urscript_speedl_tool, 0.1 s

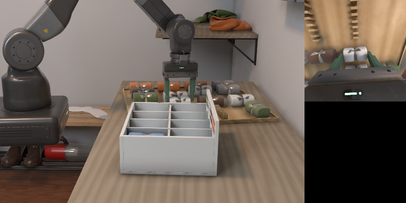R 91 374 1334, 0 100 0, -99 0 -15, 73. Base. Camera 419, 0 28 96, 100 0 0

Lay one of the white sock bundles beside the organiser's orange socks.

speedl(in_tool([0.000, 0.000, 0.000, 0.00, 0.00, 0.00]), a=5)
rq_move(163)
set_base([0.000, 0.000, 0.00])
